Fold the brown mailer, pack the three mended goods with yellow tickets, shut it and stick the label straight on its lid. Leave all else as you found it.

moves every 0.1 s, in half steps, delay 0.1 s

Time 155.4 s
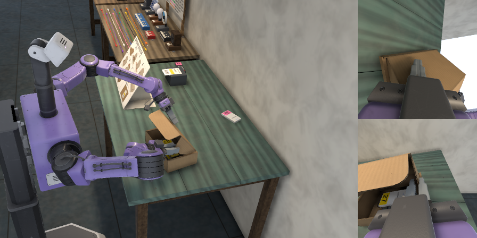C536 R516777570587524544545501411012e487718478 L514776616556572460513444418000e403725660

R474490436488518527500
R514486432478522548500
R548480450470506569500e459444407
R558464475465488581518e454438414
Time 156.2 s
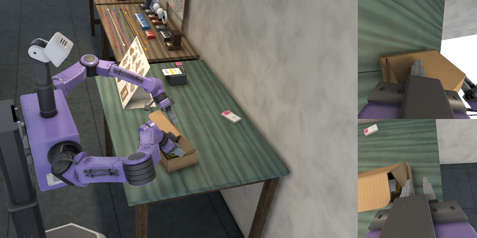C536 R519769558559575530544501410030e479705461 L515776616557572460513444418000e403725660

R416434552462504544500
R417464580471504531500
R423492605478504520500e491464645
R429510621485504513500e489484650
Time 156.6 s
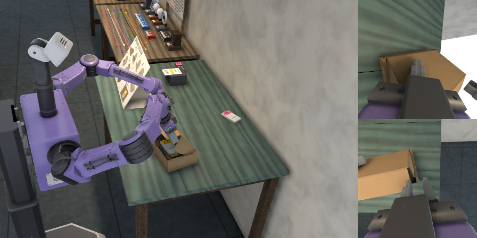C536 R509757564536593512544495410030e477693476 L514776616557572460513444418000e403725660

R429520629e487498646
R440518614e483504620
R459512576
R479506536500500500500
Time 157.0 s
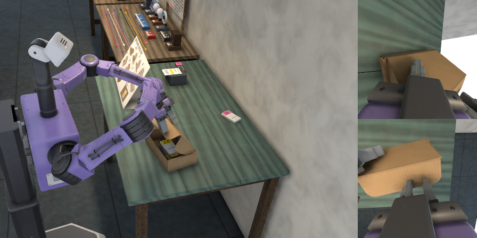C536 R498759584530595505543492410030e475691499 L514776616556572460513444418000e403725660

hold
hold
hold
R487534491502496496500 L488504495500498500500
